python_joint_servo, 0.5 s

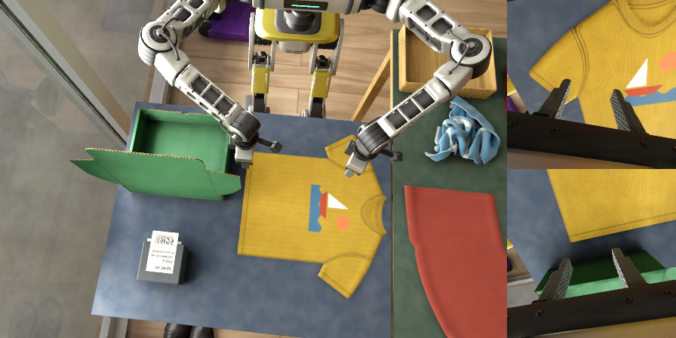R joints 106 31 -113 92 104 -75 -32, 474 -133 121, 0 0 -100, 100 -2 0, 60. L joints 109 37 -121 95 -76 70 -63, 473 187 99, 0 0 -100, 91 -41 0, 60. Torso joints 379. Base. Camera 855 -78 1220, -29 -3 -96, -8 100 0
right.servo_j([1.850, 0.534, -1.970, 1.614, 1.808, -1.314, -0.554])
right.gripper.move(0.060)
left.servo_j([1.902, 0.644, -2.120, 1.659, -1.321, 1.214, -1.095])
left.gripper.move(0.060)
torso.move(0.379)
base.move(0.000, 0.000, 0.000)

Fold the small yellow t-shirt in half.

right.servo_j([1.744, 0.445, -2.012, 1.493, 1.760, -1.222, -0.568])
right.gripper.move(0.046)
left.servo_j([1.827, 0.690, -2.193, 1.519, -1.325, 1.133, -1.001])
left.gripper.move(0.046)
